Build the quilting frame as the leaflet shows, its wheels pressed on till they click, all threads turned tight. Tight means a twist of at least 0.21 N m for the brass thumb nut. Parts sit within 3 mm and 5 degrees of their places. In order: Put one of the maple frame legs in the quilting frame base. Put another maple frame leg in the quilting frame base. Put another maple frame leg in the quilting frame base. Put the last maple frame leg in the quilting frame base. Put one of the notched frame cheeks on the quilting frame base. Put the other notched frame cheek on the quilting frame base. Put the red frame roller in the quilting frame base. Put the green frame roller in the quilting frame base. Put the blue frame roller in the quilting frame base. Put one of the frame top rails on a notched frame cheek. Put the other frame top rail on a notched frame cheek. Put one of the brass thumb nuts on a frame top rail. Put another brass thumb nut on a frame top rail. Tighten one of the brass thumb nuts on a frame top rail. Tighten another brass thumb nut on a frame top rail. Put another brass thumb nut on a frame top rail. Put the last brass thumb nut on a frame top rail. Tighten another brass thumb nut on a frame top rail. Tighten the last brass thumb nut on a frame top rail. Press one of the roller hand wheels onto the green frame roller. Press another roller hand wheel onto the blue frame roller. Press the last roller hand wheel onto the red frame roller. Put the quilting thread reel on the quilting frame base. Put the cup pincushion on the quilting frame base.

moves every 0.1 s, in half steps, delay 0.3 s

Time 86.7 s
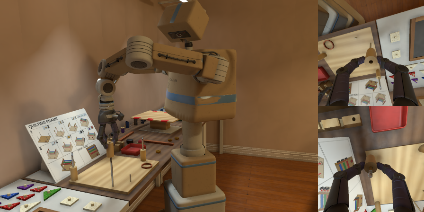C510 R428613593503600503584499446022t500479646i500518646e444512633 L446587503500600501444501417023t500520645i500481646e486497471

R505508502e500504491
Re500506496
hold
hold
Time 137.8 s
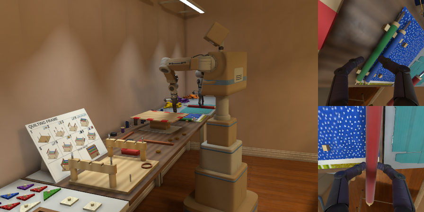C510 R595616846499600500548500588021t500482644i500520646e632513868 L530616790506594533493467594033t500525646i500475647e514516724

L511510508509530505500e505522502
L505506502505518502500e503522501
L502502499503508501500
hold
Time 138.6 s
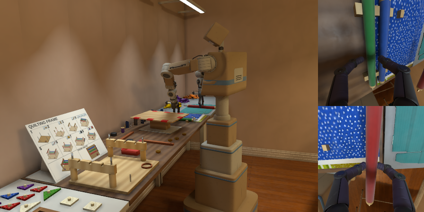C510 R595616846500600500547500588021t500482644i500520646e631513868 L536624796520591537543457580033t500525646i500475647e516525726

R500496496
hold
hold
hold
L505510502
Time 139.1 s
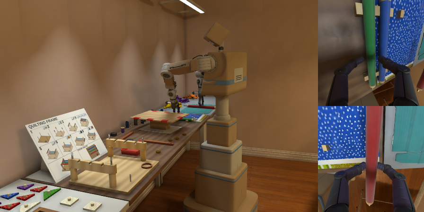C510 R595616846500600500548500588021t500482644i500520646e631513868 L536624796520591538543457580033t500525646i500475647e516525726

Rt500535479i500447459 L508524507
L509526509
L506520508500498500500
L505518506
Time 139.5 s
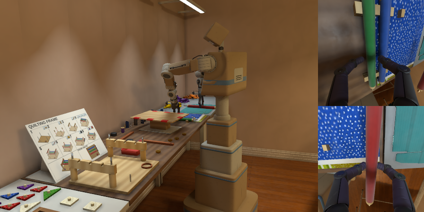C510 R595616845500600500547500588021t500482644i500520646e631513868 L537626797520591537543458580033t500525646i500475647e516526727

L506516504
hold
hold
L501498497
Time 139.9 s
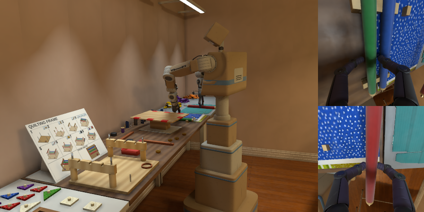C510 R595616845500600500547500588021t500482644i500520646e631513868 L538631799520591537542458580033t500525646i500475647e519530729

hold
L501498497
hold
L501496497
L501494497
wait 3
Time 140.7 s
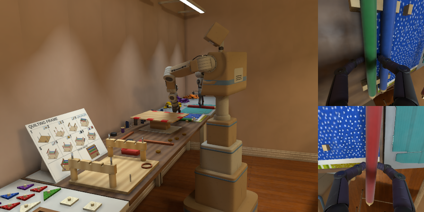C510 R595616845500600500547500588021t500482644i500520646e631513868 L538632799520591537542458580033t500525646i500475647e520532730

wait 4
Lt500494500i500505500
hold
Lt500494500i500505500
Li500501500
Lt500485494i500522491
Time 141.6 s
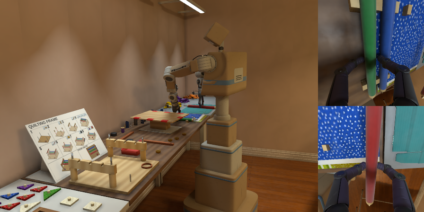C510 R595616845500600500547500588021t500482644i500520646e631513868 L538632799520591537542458580029t500523646i500477647e520531730

Lt500470484i500542476
Lt500461475i500553460
Lt500463476
Li500553460
hold
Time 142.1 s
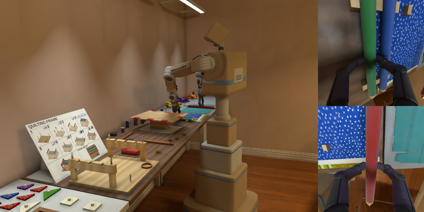C510 R595616845500600500547500588021t500482644i500520646e631513868 L538632799520591537542458580021t500517645i500479646e520531730

hold
R495494494500508500500 L501476497
R487490491500518500500 L499450494
R475486485500532500500 L494424478497500504500
R466480481500546500500 L489410459491500504500
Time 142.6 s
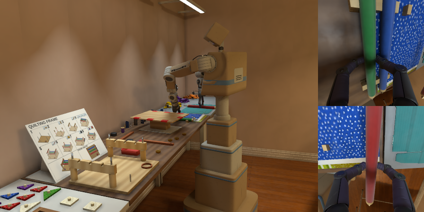C510 R595616845500600500547500588021t500482644i500520646e631513868 L538632800520591537542458580020t500516645i500479646e520532730

R455474475500562500500 L481408434486500507500
R447472472500572500500 L475412412482500509500
R443470470502578499500 L470420397480500510500
R443470470502578499500 L467430391480500510500
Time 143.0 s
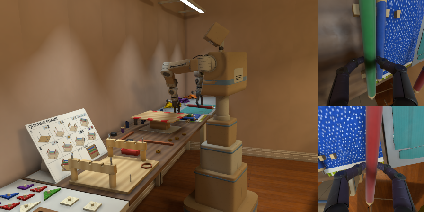C510 R590614843500600500565500576021t500482644i500520646e627513867 L537619796518592535543460581020t500516644i500479646e515520727

R443470470500578500500 L467442387477500511500
R444472472501576502500e453492472 L467450387473500513500
R446472471501576502500 L468456389473500513500
R444470472500578500500e450478462 L469458395475500512500
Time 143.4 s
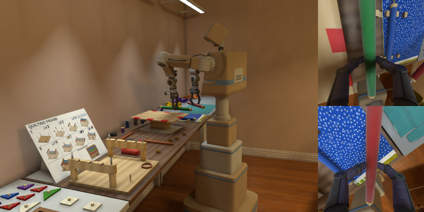C510 R578609838500600500595500532021t500482644i500520646e618512862 L531603776511596524545474585020t500516644i500479646e509503716

R443470470500578500500e451482459 L475468412479500508500
R444470472501578502500e454478456 L482476435485500505500e505470478
R444470472501580502500e455484453 L491484462
R445470473500578500500e455482448 L498492487496500502500
